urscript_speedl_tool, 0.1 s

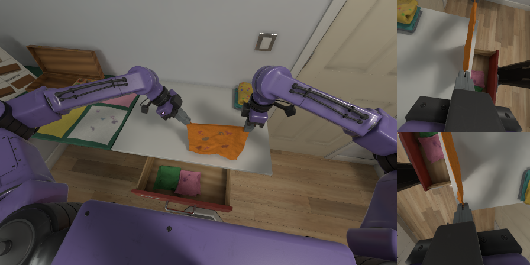R 187 460 317, 0 100 -1, 16 1 99, 2. L -49 462 354, 57 82 -9, -16 0 -99, 2. Base. Head 9 57. Camera 1519, 0 84 54, 100 0 0

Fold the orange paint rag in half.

speedl(in_tool([-0.002, 0.139, 0.062, -0.09, -0.03, 0.00]), a=5) # right
rq_move(245) # right
speedl(in_tool([-0.033, -0.132, 0.049, 0.09, -0.02, 0.02]), a=5) # left
rq_move(242) # left
set_base([0.000, 0.000, 0.00])
set_head([0.00, 0.00])
